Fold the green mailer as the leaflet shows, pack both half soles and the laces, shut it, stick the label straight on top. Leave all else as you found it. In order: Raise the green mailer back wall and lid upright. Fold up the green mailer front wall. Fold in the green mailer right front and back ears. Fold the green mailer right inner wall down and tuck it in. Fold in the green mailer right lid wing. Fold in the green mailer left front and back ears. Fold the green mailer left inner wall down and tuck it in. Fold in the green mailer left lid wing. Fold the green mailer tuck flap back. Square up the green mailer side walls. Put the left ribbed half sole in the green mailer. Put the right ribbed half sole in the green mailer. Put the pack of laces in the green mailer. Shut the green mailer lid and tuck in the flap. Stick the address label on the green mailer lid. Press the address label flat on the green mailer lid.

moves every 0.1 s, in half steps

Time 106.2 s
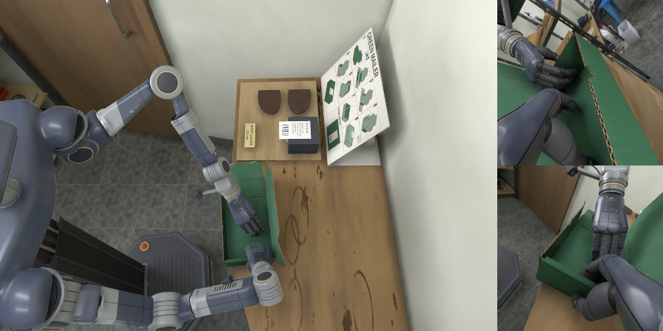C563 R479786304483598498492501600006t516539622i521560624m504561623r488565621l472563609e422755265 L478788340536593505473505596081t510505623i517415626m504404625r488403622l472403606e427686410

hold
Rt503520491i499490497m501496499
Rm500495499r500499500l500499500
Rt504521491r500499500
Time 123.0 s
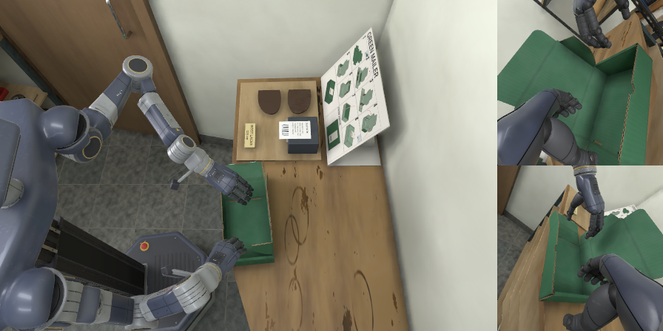C563 R464760302516599502533493594066t515506624i521588626m503587625r487588621l472589609e400767266 L467765357536593502427527563076t515498625i521407626m504407625r488407622l472405607e390711439

R505510547495490493500t500497500i500503499m501503500r500503500l500504499 L483496526486468496500
R507510547494492495500 L483498526486466496500
R511512547494492495500i500502500 L483500526486466498500
R513516546496494496500m500501500 L481500528486468498500
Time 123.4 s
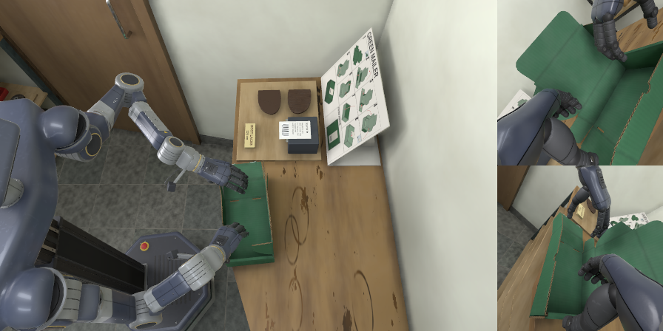C563 R466763313520598498525497597071t515504624i521590625m504590625r487591621l472592608e403766268 L464764363538592501414535538078t515500624i521407626m504407625r488407622l472405607e376727438

R516520540498496496500 L479500526486468496500t500496500i500503500m500503500r500503500l500502501
R517524530498496498500 L477500524486468496500l500503501
R522532521 L477502524488470499500i500503500e452544475
R527552509 L478510520490476499500t500495500i500501500m500502500e456530479
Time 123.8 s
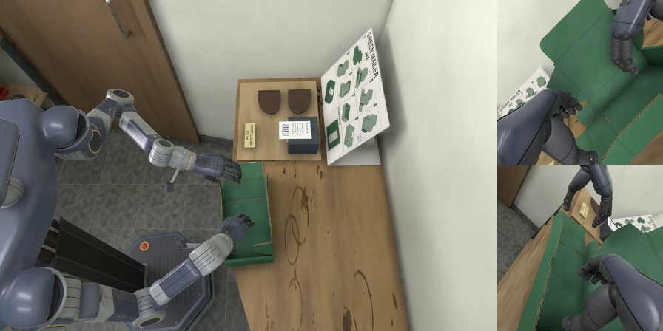C563 R470769321521598497523499597072t515504624i521590625m504590625r487591621l472592608e404766269 L459764370540592500409540512071t515496624i521410626m504410625r488409622l473408608e364739432

R530570503 L476520516492482499500t500499500i500501500m500501500e454524479
R524574499 L479528512494486499500t500501500l500501500e456520481
R514570498 L481534510496492500500e462514484
R506558499 L487542505498496500500l500499500e469512485
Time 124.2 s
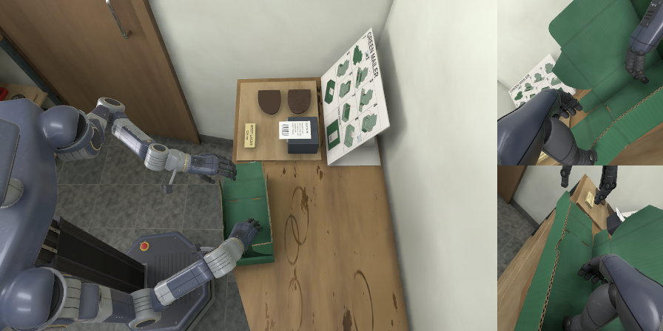C563 R476784321521598497523498597072t515504624i521590625m504590625r487591621l472592608e400767268 L455770373541591500409541500070t515495624i521410626m504411625r488410622l473409608e353744428

R500546498 L494546501l500499500e481512486
R498530498 L502544500e498504498
R496534496500500500500 L508540499e513496505
L508524497e513496505
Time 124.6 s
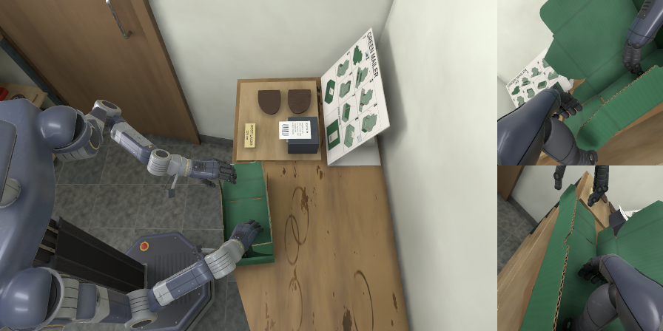C563 R476788322523597497523497597073t513502624i520590625m504590625r487591621l472592608e398768268 L455780373541591500409541499070t515496624i521410626m504411625r488410622l473408608e352744427

Rt502502501 L506508499e506500503
Rt503503501 Le502500502
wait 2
Rt503504501i502501500
Rt504504501 L504500498
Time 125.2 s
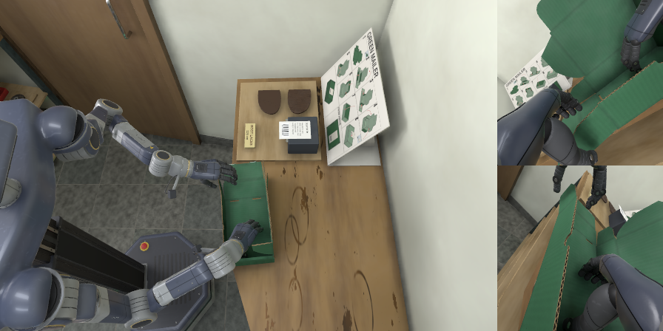C563 R476788322523597497523498597073t513502624i520590625m504590625r487591621l472592608e398768268 L455781373541591500409541499070t515496624i521410626m504411625r488410622l473408608e353744427

L508500497
Rt504505501i502501500
hold
R499534494t504505501
Rt504505501i501501501
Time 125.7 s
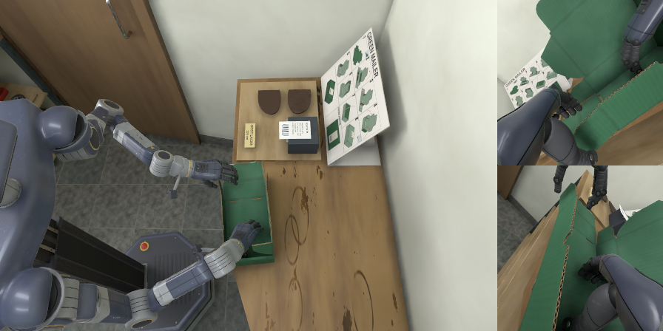C563 R476788322523597496523498597073t514502624i521590625m504590625r487591621l472592608e398768268 L456781373541591500409541499070t515496624i521410626m504411625r488410622l473408608e353745427

L506502499500498500500t500503500i500497500m500496500r500497500l500497499
Rt504506501 L522502504496492502500
L539500512492486503500t500503500
Rt505506501 L547500515489484505500t501505500i500495500m500495500r500495500l500496498
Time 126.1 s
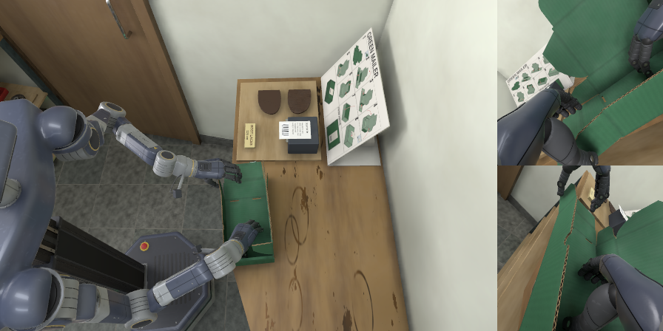C563 R476788322523597497523498597073t514503624i521590626m504590625r487591621l472592608e398768268 L460781375540592499409540493076t514499624i521408626m504407625r488407622l473405607e356747425

L547502513487484505500t501503500i500497500m500497500r500497500l500498499
L541502511488484503500t500508500i500493500m500493500r500493500l499495497
L535502508486482502500t500505500i500497500m500497500r500497500l499496498
L532500505484482502500t500509498i500493499m500492500r500493500l499494497
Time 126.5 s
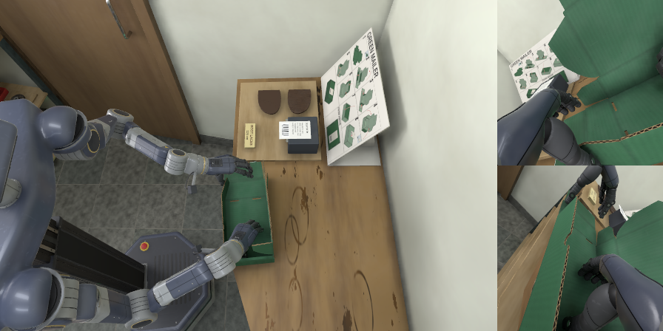C563 R476788322523597497523498597073t514503624i521591626m504590625r487591621l472592608e398768268 L468781377538592494409536477093t514509624i521400626m504401625r488400622l473404606e362752421

L528500503484482500500t501505498i500496499m500496500l499494497e517518478
L526502503486482500500t501508497i500493497m500492499r500492499l499491495
L526500503486484500500t502502499i500499500m500498500r500498500l499495497
Ri501501500 L526500501490486501500t503508496i500492496m500492497r500492497l499490494
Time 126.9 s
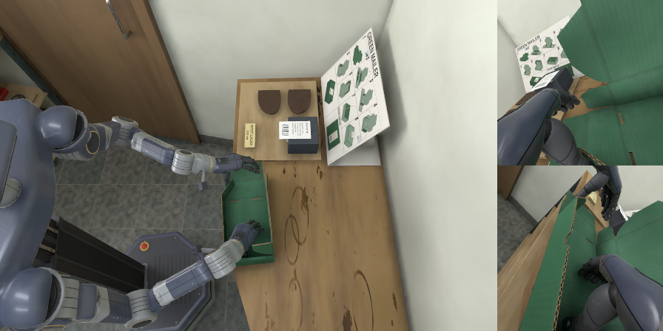C563 R476788322523597497523498597073t515503624i521590626m504590625r487591621l472592608e398768268 L473781378538592488413531461096t513517621i521394624m504394625r488393621l472398604e366756416

Rt505507501 L526500499496486504500t503505498i500495498m500495498r500495498
L529502495501488508500t502509494i500491495m500491495r500492495l500493495
L531504491507488513500t499501499i500498499m500498499r500498498
L532506487510488517500t502505496i500491494m500491494r500491494l500491493
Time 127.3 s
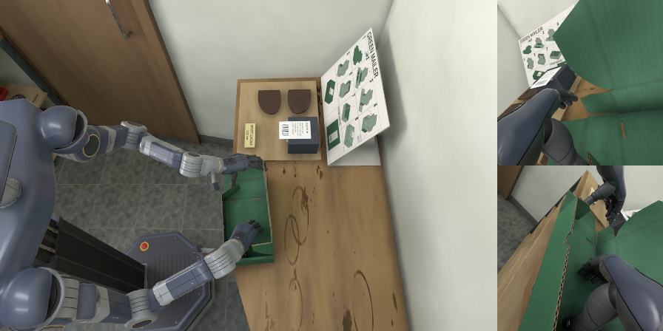C563 R476788322523597496523498597073t515503625i521591626m504590625r487591621l472592608e398768268 L479781377534594492416526453096t514526616i521387620m504386621r488386617l473392600e375758412

Rt506507501 L530504483512490519500t501505495i500493495
Ri501500500 L522502482514494520500t503505495r500494496
L514500483512498515500t503499499i500502501m500502501r500502501l499500500
L506500483511504513500t502497501
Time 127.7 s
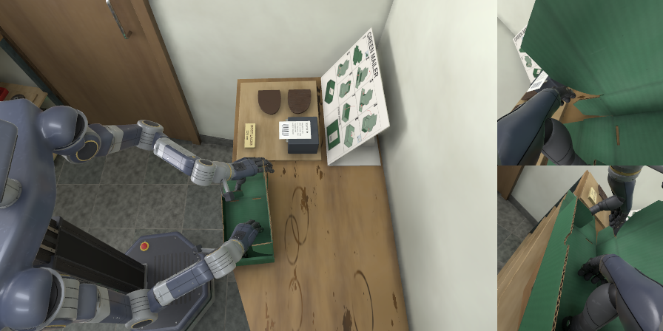C563 R476788322523597496523498597073t515503625i521591625m504590625r487591621l472592608e398768268 L483782374520598502415519451096t514530612i521381616m504380617r488380613l472385594e391754410

Rt505507500 L500500482509508511500t501494504i500505504m500505504r500505504l500504503
L500498486507508509500t500492505i500505503m500505503r500504503l500503502
L497500492505508507500t501494504i500506503m500505503r500505503l500504503
Rt505508501 L494500495502506504500t501495503i500506503m500505503r500506503l499502502
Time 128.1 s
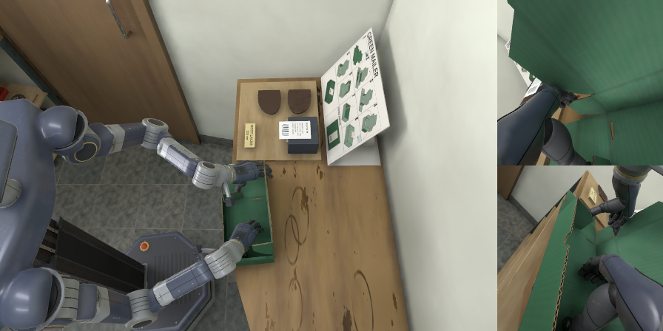C563 R476788322523597497523498597073t515503624i521591625m504590625r487591621l472592608e398768268 L482782372514599506411515458096t514521617i521388620m504386621r488385617l473392600e395752410

L490500497500504504500t501495504m500505503r500505503l499504502
L488502499500504504500t501492505i500503503m500505503r500505503l499503502e495498508
Ri500499500 L488504499t501493504i500499500m500505503r500505502l500503502e493498507
L488502499500502502500t501493502m500505501r500505501
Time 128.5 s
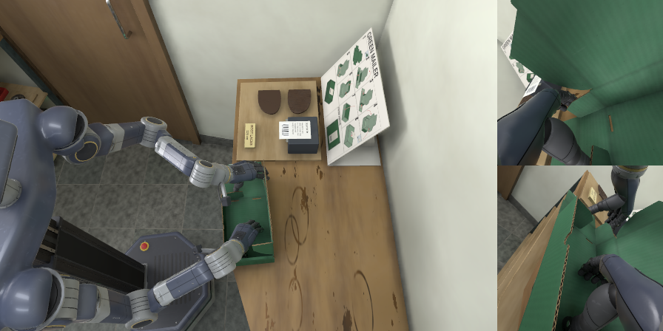C563 R476788322523597496523498597073t515503624i521591625m504590625r487591621l472592608e399768268 L479781372512599506409514460096t515514622i521390622m504392625r488392621l472396602e394752412

L486502498498502504500t501495502m500506501r500505501l500503502
L486502498498502504500t500493501m500505500r500506500l500503502
L486502498498504504500t500494501m500508500r500505500l500506503
Rt506509501 L488502499497504506500i500501500m500499500r500505500l500503502
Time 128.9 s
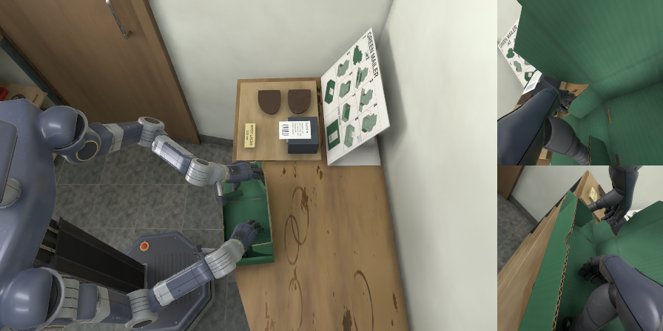C563 R476788322523597496523498597073t515503624i521591625m504590625r487591621l472592608e399768268 L475781371510599504408511462096t514506624i521388621m504399625r488400621l472400605e391753412

L492502497497506506500m500498500r500505500l500502501
L495504491499514508500r500505500l500503501
Ri500498501 L498508484499524510500t500500501i500503501m500501500r500496500l500497499
L501516472497528512500t501489503i500509504m500505501
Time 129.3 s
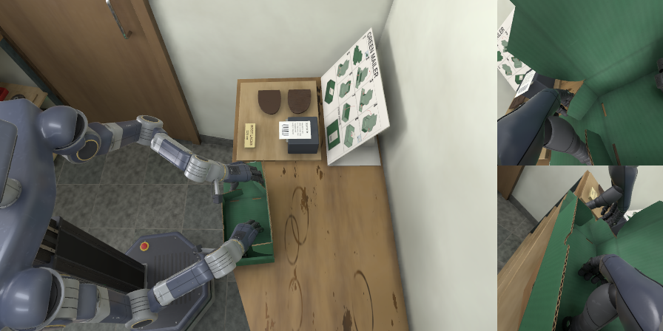C563 R476788322523597496523498597073t515503624i521591625m504590625r487591621l472592608e399768268 L473782370505600502404505472096t514503625i520388621m504397625r488403622l473405607e390752414

L504520462499526512500t501477503i500515505m500508501
L505522454t501473501i500516504m500508500e525494491
L507522451500500502500t501479499i501512503m500507500r500501500l500499499e528502479
Rt506510501 L511516451500488500500t502485496i501510503m500507499r500505500l500502501e534506467
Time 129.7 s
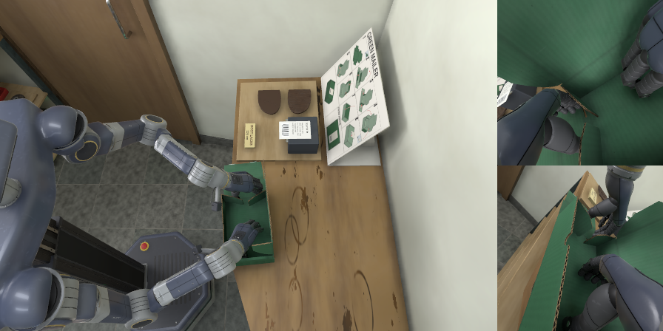C563 R476788322523597497523498597073t515502624i521590626m504590625r487591621l472592608e398768268 L474786361500600500402500483055t515476627i520405626m504406626r488399622l473402605e395751412

L511510455500478500500t501493496m500506499e538504462
L508504465500480500500t500505499i500502501m500501500r500502500l499499500e532502467
L507502475500488500500t499514500i501505499m500504500r500508500l499504502
Rt506510501 L504502482502494500500t499527500i501495497m500496500r500504500l500502501
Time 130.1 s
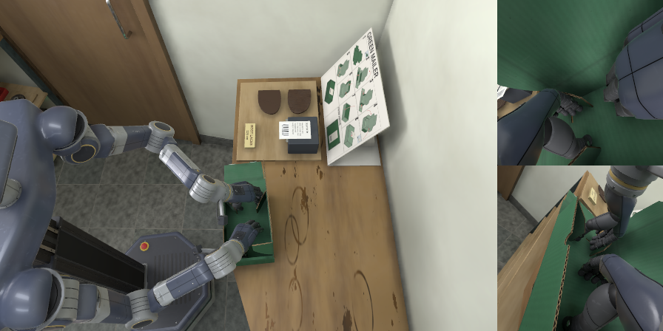C563 R476788322523597497523498597073t515503624i521591626m504590625r487591621l472592608e399768268 L475787353499600500405499470049t515475625i520412628m503412625r488405622l472404606e401751405

L501502488502496500500t500534499i501487497m501487499r500494500l500495498
Lt501529499i500482498m500484500l500492496
Lt501522497i500487498r500492500
Ri500497500 Lt501516494i500492498m500494500r500495500
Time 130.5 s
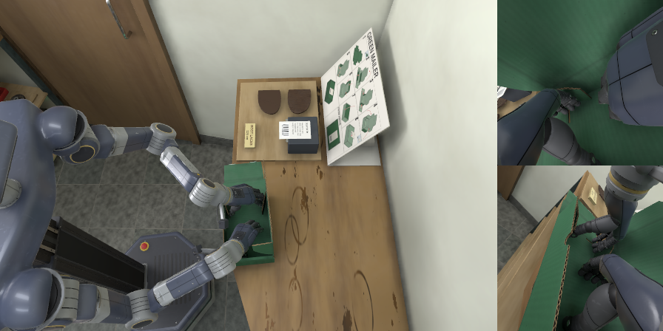C563 R476788322523597496523498597072t515503625i521591626m504590625r487591621l472592608e399768268 L475787352499600500405500468096t515511624i521397625m504397625r488399622l472400605e402752404

Li500495498m500499500
Lt500503499i500496498
L502500498t499492503i500501500m500502500
L500500498500500500500t499487504i500502501m500503500
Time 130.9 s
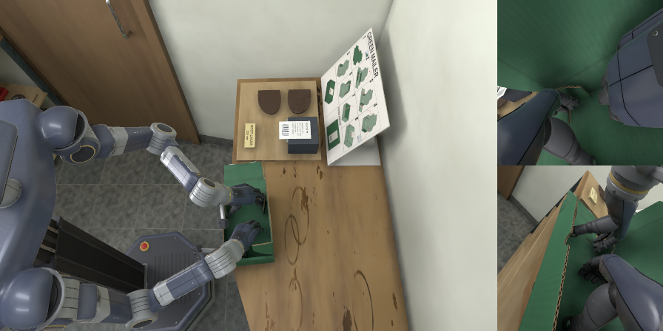C563 R476788322523597496523498597073t515503625i521591625m504590625r487591621l472592608e399768268 L475787352499600500405500468096t516514622i520397625m504396625r488396622l472399604e403751404

hold
Rt506510500 L502502498t500495501
Lt500502500m500499500e493510491
L504502498t500504499e479528474
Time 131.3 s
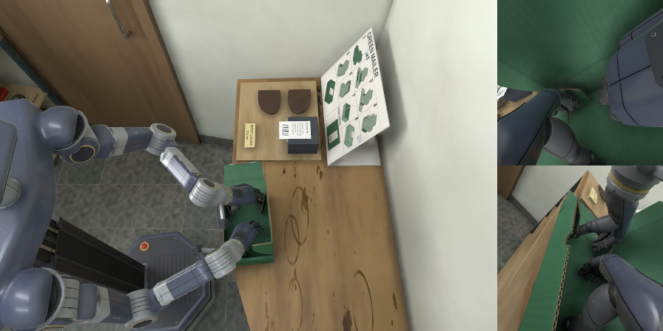C563 R476788322523597496523498597073t515503624i521591625m504590625r487591621l472592608e399768268 L475787352500600500405500468090t515503625i520399626m504399625r488396622l472399604e402752403

Rt506511501 Lt500504499e470540461
Ri500496501 Lt500503499e469540456
Li500499500e469534454
Lm500499500e471530455
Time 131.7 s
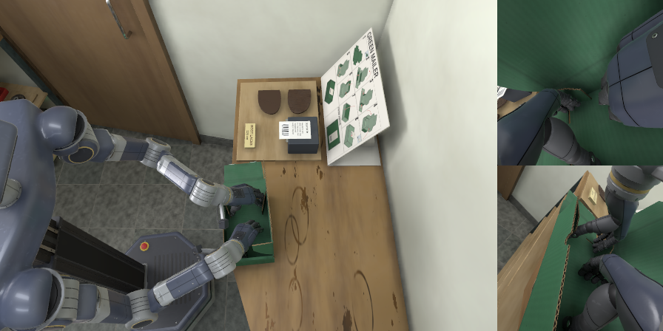C563 R476788322523597497523498597073t515503624i521591625m504590625r487591621l472592608e399768268 L475787351500600500405500468093t515507625i521399626m504398625r488396622l472399604e395761394

Le473526455
Lt500502500e477522457
Le478518459
Rt507511501 Le480516462
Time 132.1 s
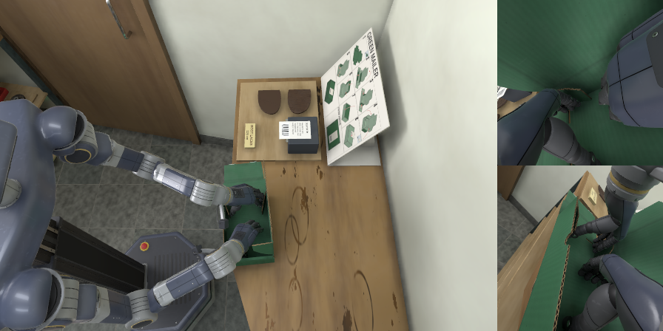C563 R476788322523597497523498597072t515503624i521591626m504590625r487591621l472592608e399768268 L475787352500600500405500468095t515508624i520399626m504397625r488396622l472399604e390766384

Ri500495500 Le482512462
Le484510464
Le489506473
hold
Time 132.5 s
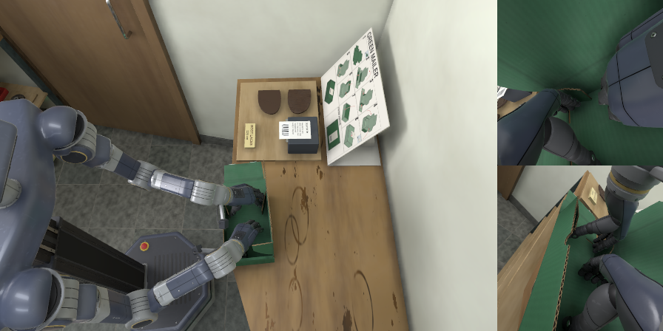C563 R476788322523597496523498597073t515503624i521591625m504590625r487591621l472592608e399768268 L475787352500600500405500468095t515508624i520399626m503397625r488396622l472399604e387768376

hold
hold
L504500502500502500500t500494501i501500500m501504500r500504500l500501500
L503500506t500485502i500505501m501506500r500508500l500504502
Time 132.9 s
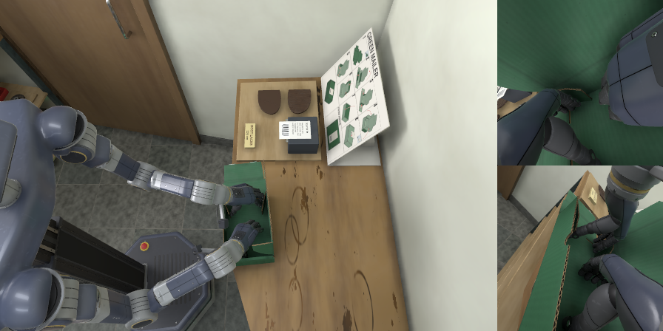C563 R476788322523597496523498597073t515503624i521591625m504590625r487591621l472592608e399768268 L475787352500600500405500469090t515505625i521400626m504400626r488398622l473401605e386768376

L503502512500504502500t500475503i500510502m500508500
L502502516500508502500t501471500i500512502m500508500
L499500524500512500500t501479499i500508501m500506500
Ri501494501 L499498532500516500500t500491498i500502499m500502500r500497500l499497499
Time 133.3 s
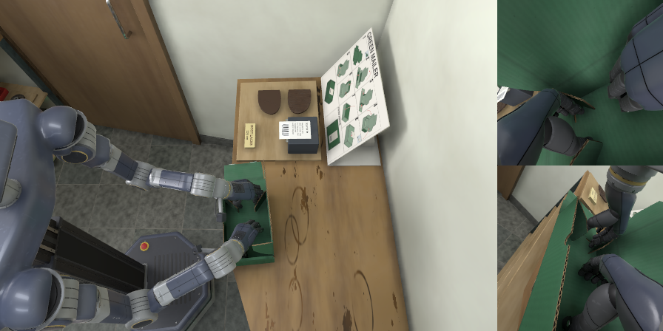C563 R476788322523597496523498597073t515503624i521591625m504590625r487591621l472592608e399768268 L475787357500600500403500476045t516474626i520418629m504410626r488403622l473404606e384768377

Rt507512500 L496496540500518500500t500508500i500495498m500498500
L495492544500516500500t499514500i500491498m500496500
L496490538500510500500t499517501i500489498m500495500r500499500l500498499
L499488528500506500500t499520500i501486498m500493500r500497500l500498499
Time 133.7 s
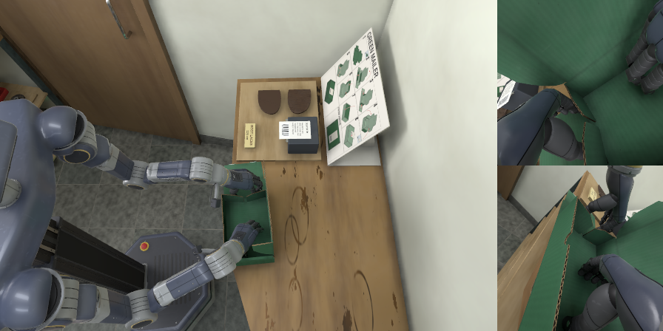C563 R476788322523597497523498597073t515503624i521591625m504590625r487591621l472592608e398768268 L473785365500600500401500486065t515490627i520414629m504405626r488400622l472400605e380769378

L502494514t500522498i501483497m500492500r500497500l500497499
Ri500493501 Lr500497500
hold
Lt500503499i500496499
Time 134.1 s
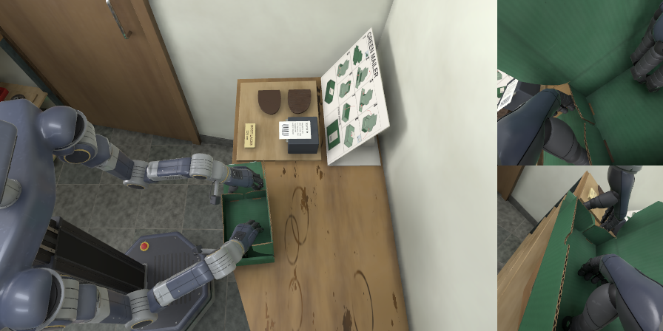C563 R476788322523597497523498597073t515503624i521591626m504590625r487591621l472592608e398768268 L473784366500600500401500487094t515508624i521400626m504398626r488397622l472400604e381769378

Rt506512501
Ri499493500
L502502500
L500502500
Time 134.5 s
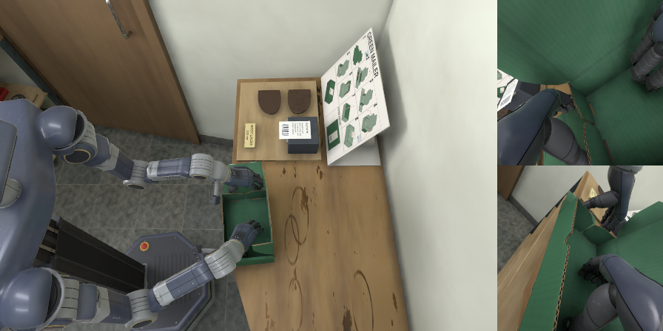C563 R476788322523597497523498597073t515503624i521590625m504590625r487591621l472592608e398768268 L473784366500600500401500487096t515509624i521398625m504398626r488397622l472400604e381769378

Rt507513501
L502502500
Ri500493500
hold
L499492506494498495500t500497501i500499500r500502500l500499500
Rt507514501 L490472515485494488500t500492502i500502501m500501500
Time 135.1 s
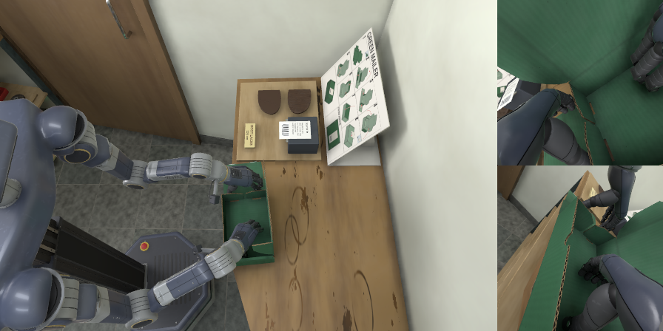C563 R476788322523597496523498597073t515502624i521590625m504590625r487591621l472592608e399768268 L473783367501600499401501486095t515508624i521397625m504398626r488397622l472399604e379769378

L483458524478492481500t500497500i500503500m500503499r500504500l500501501
L477456528474490479500m500503500
L473466529472490479500t500500499i500503500m500504500r500504500l500503501
Ri501493501 L471482529472492479500t500497500i500501500m500502500l500502501
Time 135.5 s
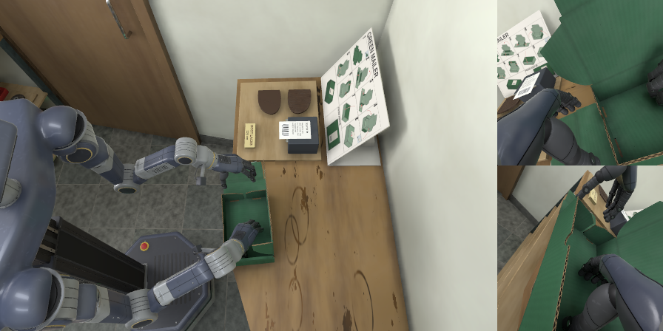C563 R476788322523597496523498597073t515503624i521590625m504590625r487591621l472592608e399768268 L468774372518596480403513478088t515504624i521401626m504401625r488401622l473402606e369771375

L461496528472492477500t500488502i500506501m500504500r500504500l500502501
L447504528472490477500t500497500i500504500m500504500
L434510531472490479500t500498499m500505500r500504500l500503501
L424516534472490479500i500502499m500505500r500504500
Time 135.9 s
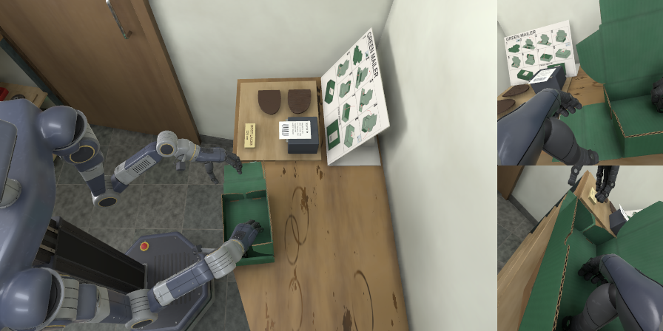C563 R476788322523597496523498597072t515503625i521591625m504590625r487591621l472592608e399768268 L456774378536585463409524467076t515498625i521406626m504406625r488406622l473405607e350770361

L424520532474490479500t500498500i500503500m500505500r500504500l500503501
Rt507514500i500492501 L437522525476492481500t500496500i500504500m500504500r500504500l500503501
L455532521478494483500t500495500i500504500m500505500r500504500l500506502
L476548519482494484500i500503500m500505500r500504500
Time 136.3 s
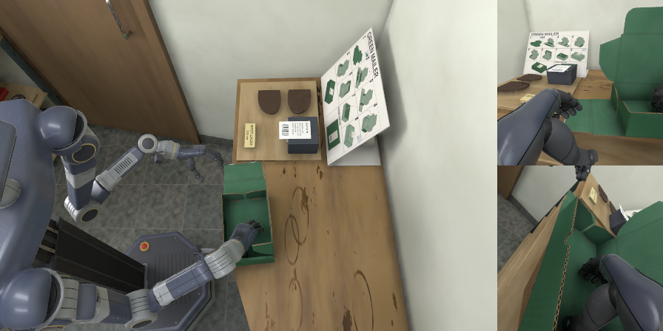C563 R476788322523597496523498597072t515503624i521591626m504590625r487591621l472592608e399768268 L442778384551571451416531456068t515494624i521411626m504412625r488411622l473410609e339763347

L490570517483494486500t500496500i500504500m500505500r500505500l500506501
L496592514485496490500t500496500i500504500m500505500r500505500
L499594512489498493500t500495500i500510500m500505500r500505500l499503499
L501582508494498495500t500496500i500504500m500505500r500505500l499503499
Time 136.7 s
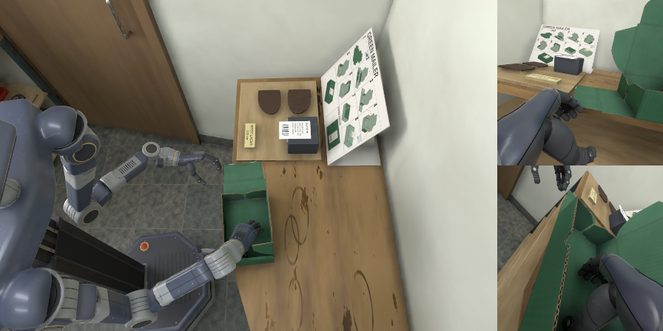C563 R476788322523597497523498597072t515503624i521591626m504590625r487591621l472592608e398768268 L440796388559560446420533449057t515490624i521417626m504419625r488417622l473416610e341763346

Ri500491500 L508560505498498498500t500496500i500505500m500504500r500505500l500504500
Rt507513501 L522534502t500496500i500503500
L536516502500500500500t500495500
L548506503t500488499i500507499m500504499
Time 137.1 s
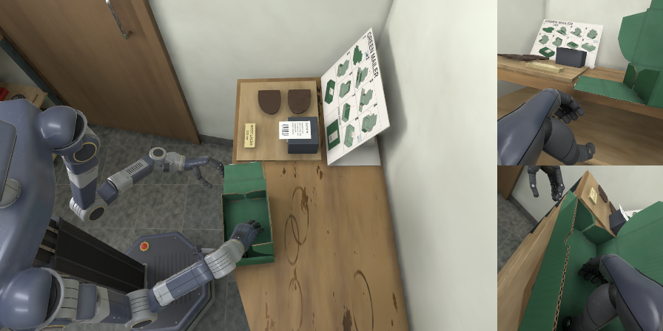C563 R476788322523597496523498597072t515503624i521590625m504590625r487591621l472592608e399768268 L444805389561558445421534448047t515485624i521422626m504422625r488422622l473420609e344766349

L542488505502502502500t500499500i500502500m500501500
L523464507508508505500i500499500m500499500
L509444507513514505500
L506426505515516506500i500498500
